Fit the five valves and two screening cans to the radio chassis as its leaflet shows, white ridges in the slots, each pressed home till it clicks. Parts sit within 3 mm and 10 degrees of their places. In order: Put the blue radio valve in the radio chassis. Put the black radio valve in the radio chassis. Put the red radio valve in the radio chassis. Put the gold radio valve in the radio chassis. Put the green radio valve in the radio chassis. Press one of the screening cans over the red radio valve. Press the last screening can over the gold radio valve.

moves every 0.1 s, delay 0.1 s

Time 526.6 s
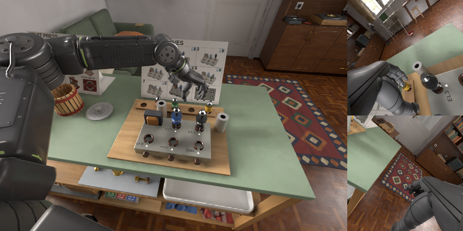C546 R630588264500600500532500595081t513490603i518589604m503590605r489590602l476588586e597497191 L516587358500600500403500474049t513492604i518430605m504430605r490430602l477428591e425538323 E519546

L455521540500503500500
L456522539500502500500
L456524538500502500500
L457525538501502500500
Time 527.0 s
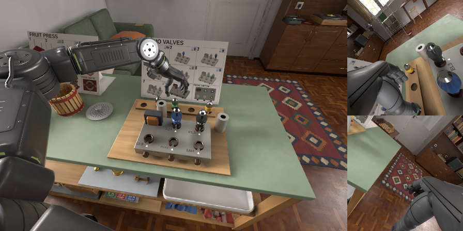C546 R630588264500600500532500595081t513490603i518589604m503590605r489590602l476588586e597497191 L500593373500600499402500478049t513492604i518430605m504430605r490429602l476428591e420545322 E519546

L460525535501502500500
L465524531e507515504
L474520523501501501500e509510504
L482516516
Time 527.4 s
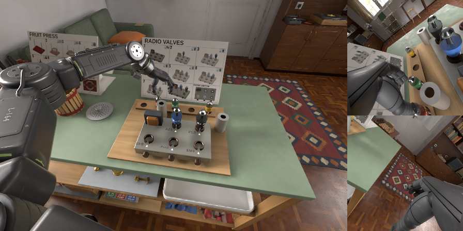C546 R630588264500600500532500595081t513490603i518589604m503590605r489590602l476588586e597497191 L487602385501600499402501480049t513492604i518430605m504430605r490429602l476428591e421552323 E519546

L490510508
hold
hold
hold
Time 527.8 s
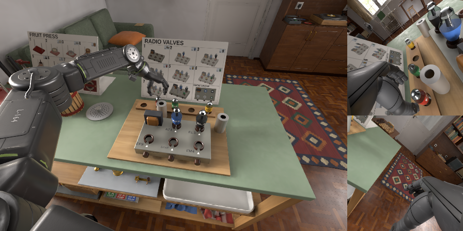C546 R630588264500600500532500595081t513490603i518589604m503590605r489590602l476588586e597497191 L482607390500600500402500481049t513492604i518430605m504430605r490429602l476428591e423555324 E519546

L500504499
L500509499
L500517499
L500521499t500497500i500503500m500503500r500503500l500504500
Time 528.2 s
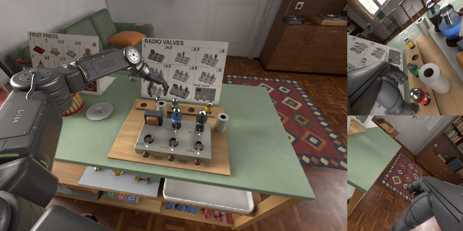C546 R630588264500600500532500595081t513490603i518589604m503590605r489590602l476588586e597497191 L482609390500600500402500481049t513492604i518430605m504430605r490429602l476428591e423555324 E519546

L500521500t500495500i500505500m500505500r500505500l500506500
L499517499t500495500m500505500l500506500
L499510499t500495500i500505500m500505500r500505500l500506500
Lt500496500i500505500m500505500r500505500l500506500
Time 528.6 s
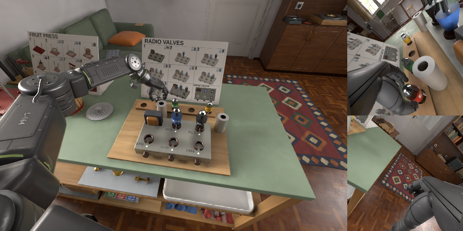C546 R630588264500600500532500595081t513490603i518589604m503590605r489590602l476588586e597497191 L482616390500600500402500481040t513487604i518434605m504435605r490434602l476434591e424559324 E519546

L500501499t500496500i500505500m500505500l500506500
Lt500496500i500506500m500505500r500505500l500506500
Lt499496500i500506500m500505500r500504500l501506500
Lt499496500i500506500m500505500r500504500l501505500
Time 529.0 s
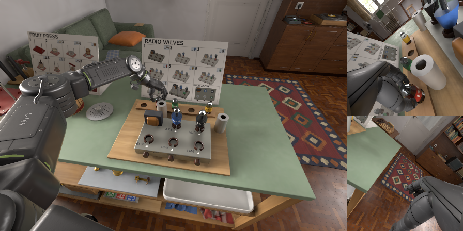C546 R630588264500600500532500595081t513490603i518589604m503590605r489590602l476588586e597497191 L482617390500600500402500481029t513483604i518441606m504441605r490440602l476442592e424560324 E519546

Lt500496500i500501500m500505500r500504500l500505500
Lt500499500i500502500m500501500r500505500
Lt501490498i500506498m500502499r500507500
Lt502481495i499511497m500504498
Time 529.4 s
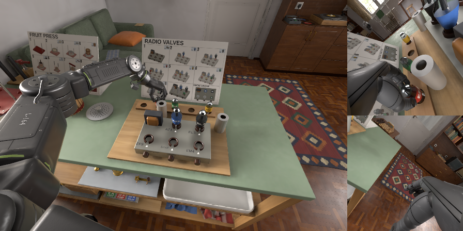C546 R630588264500600500532500595081t513490603i518589604m503590605r489590602l476588586e597497191 L482616390500600500402500481027t512482605i518443606m504443606r490445602l477447592e424560324 E519546

Lm500505498
L499498499t502481495i499512497m500506498r500502500l500501500
L499491499
L500481499t501482495
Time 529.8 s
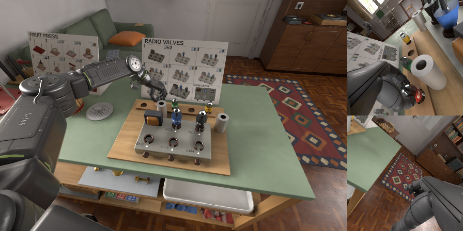C546 R630588264500600500532500595081t513490603i518589604m503590605r489590602l476588586e597497191 L482616390500600500402500481024t513480604i518443606m504444605r490450602l476448591e424560324 E519546

L500467498e497483500
L499454496e494478499
L498444491e490472496
L498439483
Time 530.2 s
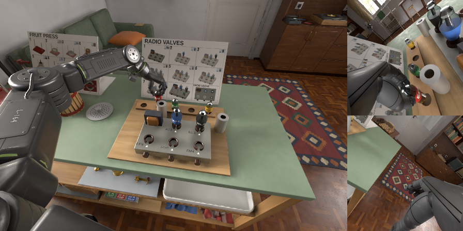C546 R630588264500600500532500595081t513490603i518589604m503590605r489590602l476588586e597497191 L482605389500600500402500480023t512480604i518443606m503444605r490450602l476448591e422555323 E519546

L497442471t502479494i500514496m500507498
L495450459t503477492i500515495m500508497
L494465448t503476492i499516495
L493479440t504474491i498517494m500510496r500502500l500502500e460492472
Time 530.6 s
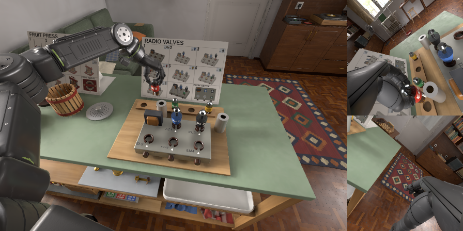C546 R630588264500600500532500595081t513490603i518589604m503590605r489590602l476588586e597497191 L481585379500600501402500480023t512479604i519444606m503444605r490450602l476448591e414545319 E519546

L492494435m501510497e460499470
L492504433e463502469
L493512433
L493518434
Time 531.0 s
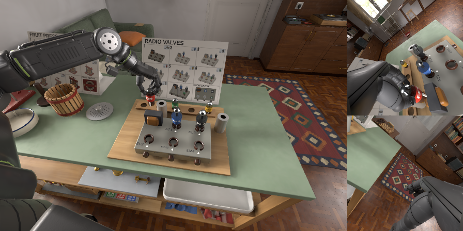C546 R630588264500600500532500595081t513490603i518589604m503590605r489590602l476588586e597497191 L478583358500600501402500480023t512479604i517444606m503444606r490452602l476450591e400544309 E519546

L494524441
L495529450
L496529465
L498525479
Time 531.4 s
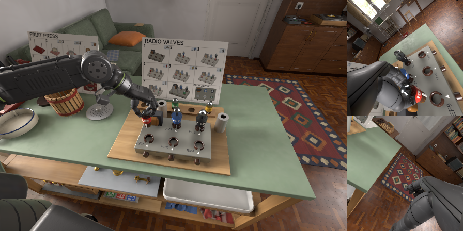C546 R630588265500600500532500595081t513490603i518589604m503590605r489590602l476588586e597497192 L477592339500600501402500480023t513479604i517444606m504444606r490452602l476450591e390548299 E519546

L499516491
hold
L500502498
hold
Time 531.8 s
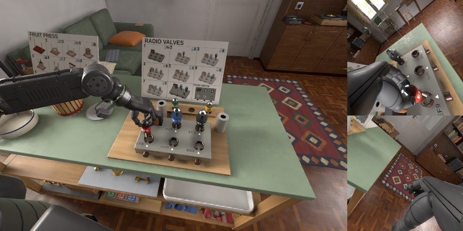C546 R630588265500600500532500595081t513490603i518589604m503590605r489590602l476588586e597497192 L476597335500600500402500480023t513479604i517444606m504444606r490452602l476450591e389550296 E519546

hold
L500505499500499500500t502472490i500519494m500510496
L501511500500498500500t502471489m500511496
L501515500
L500515499500499500500i499519493
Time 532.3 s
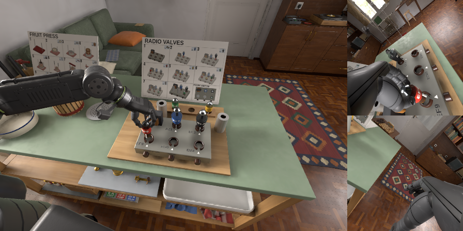C546 R630588265500600500532500595081t513490603i518589604m503590605r489590602l476588586e597497192 L476599335500600500402500479022t511479604i518444606m503444606r490452602l476450591e389551297 E519546

L500513499
L499512499t505471489m501511495
L500513499
L499514499
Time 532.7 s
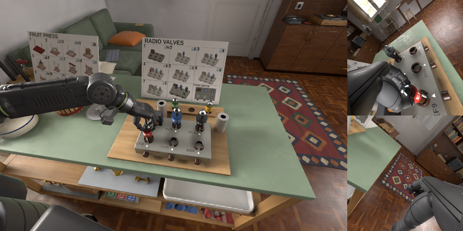C546 R630588265500600500532500595081t513490603i518589604m503590605r489590602l476588586e597497192 L477603335500600500402500479022t510479604i519444606m503444606r490452602l476450591e389552297 E519546

L499516499
L499517500t506470489
L499514500
Lt505469488m501510497
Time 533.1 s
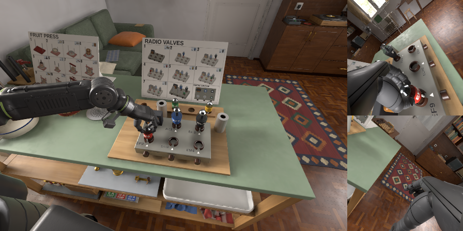C546 R630588265500600500532500595081t513490603i518589604m503590605r489590602l476588586e597497192 L477606336500600501402500479022t510480604i519445605m503445605r490452602l476450591e389552298 E519546

hold
hold
L498506500
L498501500
L499498500
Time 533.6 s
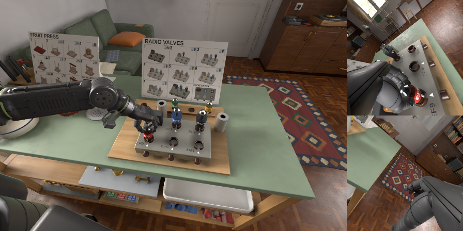C545 R630588265500600500532500595081t513490603i518589604m503590605r489590602l476588586e597497193 L477606336500600501402500478022t510480604i519445605m504444605r490452602l476450591e389552298 E519546

L499496500
L499496500
L499496499
hold
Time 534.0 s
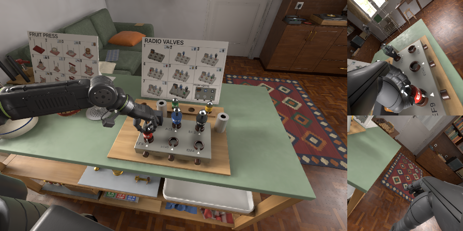C546 R630588265500600500532500595081t513490603i518589604m503590605r489590602l476588586e597497191 L477605335500600500402500479022t511479604i519445606m504444606r490452602l476450591e389552297 E519546

hold
L500501499
L500504499t503477493i498514496m500509497
L500504499t501492498i499505499m500503499
Lt500501500i500499500m500499500r500499500
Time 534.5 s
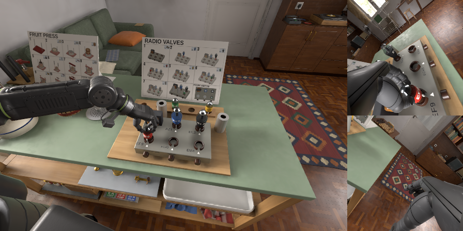C546 R630588265500600500532500595081t513490603i518589604m503590605r489590602l476588586e597497191 L477606335500600500402500479022t511479604i519444606m504444606r490452602l476450591e389552297 E519546

Lm500498500r500498500l500498500
L499502500t500501500i500498500m500498500r500497500l500497500
L499495499t500501500i500498500m500497500r500497500l500496500
L499485499t501504500i500495500m500495500r500493500l500493500
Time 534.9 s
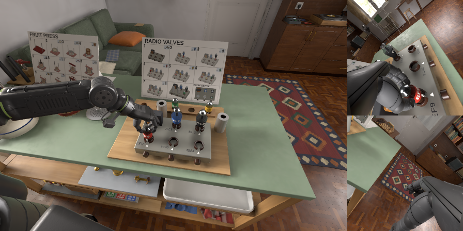C546 R630588265500600500532500595081t513490603i518589604m503590605r489590602l476588586e597497192 L477606335500600500402500479027t510482604i519442606m504442606r490451602l476449591e389552297 E519546

L501470500t502509500i500490499m500491500r500485500l500487501e500491499
L503459501500499500500t502510500i499489499m500490499r500486501l500483500e503486502
L510451506t501506500r500488500e507484509
L519450512r500492500l501492499
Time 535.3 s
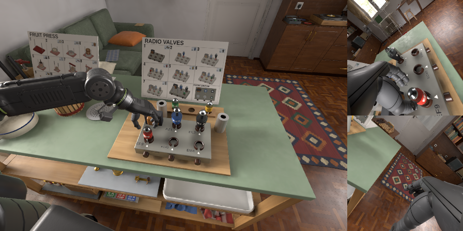C546 R630588265500600500532500595081t513490603i518589604m503590605r489590602l476588586e597497192 L477598335500600500402500478043t512489604i519433605m504434606r490438602l476436592e389550297 E519546

L531459521500499500500
L541471528
L547487532500499500500
L550499534e546489537
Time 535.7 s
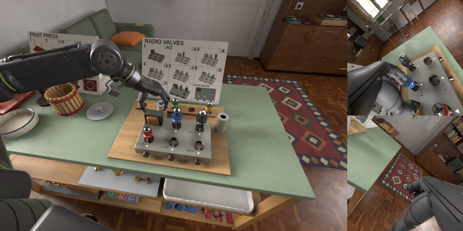C546 R630588265500600500532500595081t513490603i518589604m503590605r489590602l476588586e597497192 L486583342500600500403500477049t512492604i518430605m504430605r489430602l477428591e397544306 E519546

L550510534501498499500e549492534
L550516534
L549521533501498499500
L548523533501498500500
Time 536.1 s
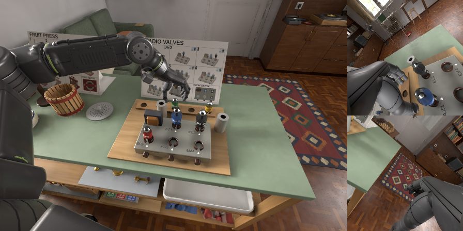C546 R630588264500600500532500595081t513490603i518589604m503590605r489590602l476588586e597497191 L504585354500600499403499476049t512492604i518430605m504430605r490430602l477428591e414541318 E519546

L547525533
L547526533502498500500
L547527533502498499500
L546527532e559517510
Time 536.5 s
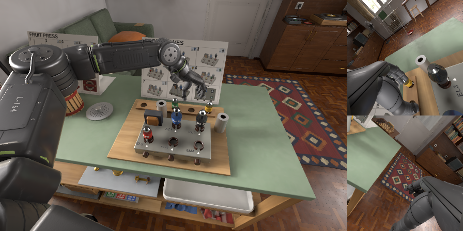C546 R630588264500600500532500595081t513490603i518589604m503590605r489590602l476588586e596497191 L520593366499600499403499474049t512492604i518430605m504430605r490430602l477428591e433544326 E519546

L542526530
L537525527
L528522521501499500500
L519518514
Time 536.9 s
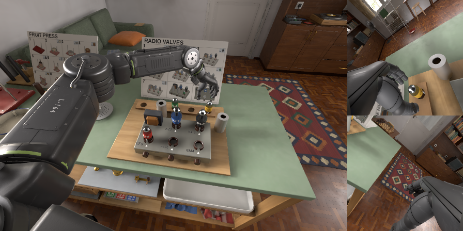C546 R630588264500600500532500595081t513490603i518589604m503590605r489590602l476588586e596497191 L536601377500600499404499473049t512492604i518430605m504430605r490430602l477428591e453550329 E519546

L509511507
L503506503502499499500
hold
hold
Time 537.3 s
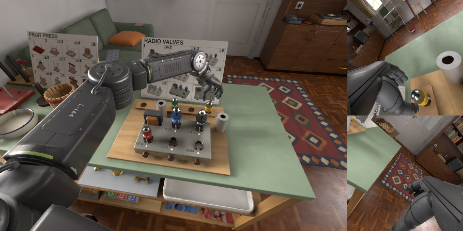C546 R630588264500600500532500595081t513490603i518589604m503590605r489590602l476588586e596497191 L541606380500600499404499472049t512492604i518430605m504430605r490430602l477428591e462554328 E519546

hold
L499500499500500500500
hold
L498502499
L498506499
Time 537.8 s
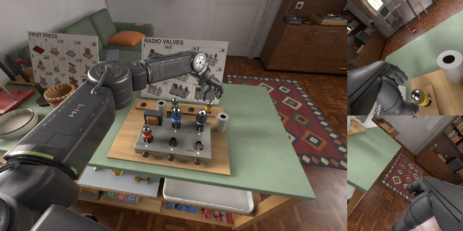C546 R630588264500600500532500595081t513490603i518589604m503590605r489590602l476588586e596497191 L541606381500600500404500472049t512492604i518430605m504430605r490430602l477428591e462555328 E519546

L498513499
L499519499
L499522499t500494500i500506500m500505500r500505500l500506500
L499519499
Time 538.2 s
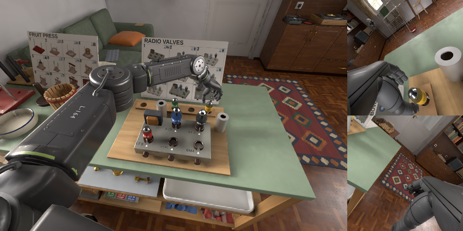C546 R630588264500600500532500595081t513490603i518589604m503590605r489590602l476588586e596497191 L541610381500600500404500472049t512492604i518430605m504430605r490430602l477428591e462557328 E519546

L498514499m500505500r500505500l500506500
Lt500496500i500505500m500505500r500505500l500506500
Lt500496500i500504500m500505500r500505500l500506500
Lt500496500i500504500m500505500r500505500l500506500
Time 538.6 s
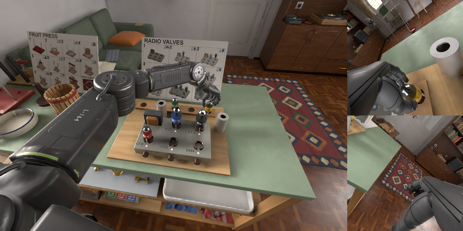C546 R630588264500600500532500595081t513490603i518589604m503590605r489590602l476588586e596497191 L541616381500600500404500472037t512486604i518436605m504436605r490435602l477435592e463560328 E519546

Lt500496500i500504500m500505500r500505500l500505500
Lt500496500i500504500m500505500r500505500l500505500
Lt500496500i500504500m500505500r500505500l500505500
Lt500501500i500504500m500505500r500505500l500505500
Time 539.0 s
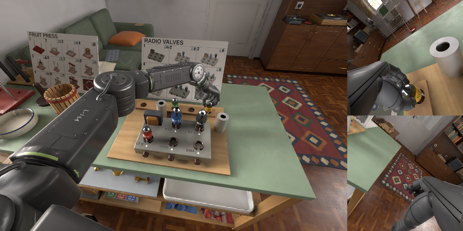C546 R630588264500600500532500595081t513490603i518589604m503590605r489590602l476588586e596497191 L541616381500600500404500472027t512481604i518441605m504442605r490442602l477442592e463560328 E519546

Lt501495499i500501500m500501500l500501500
Lt501484496i500505498m500502498
Lt502474492i499509497m500504498l500499500
Lt502475492i499512497m500506498
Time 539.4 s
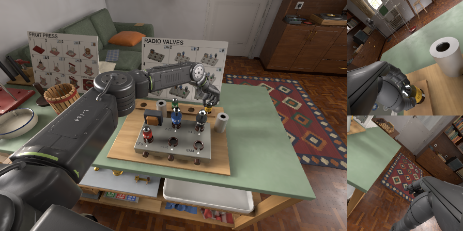C546 R630588264500600500532500595081t513490603i518589604m503590605r489590602l476588586e596497191 L541616381500600500404500472025t513480604i518442605m504443605r490447602l477445592e463560328 E519546

L499495499i499514496m500509497r500501500l500501500
L499487499i499516496m500511497r500502500l500502500
L499474499
L498459497e495475502
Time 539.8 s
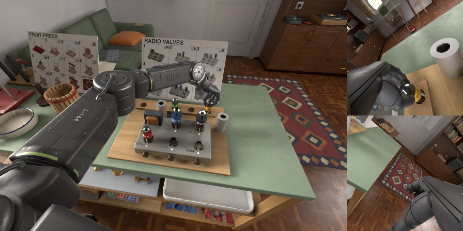C546 R630588264500600500532500595081t513490603i518589604m503590605r489590602l476588586e596497191 L541615381500600500404500472022t512477604i517442605m503442605r490448602l477446592e462560328 E519546

L494447494
L490439489
L483440481
L477444473
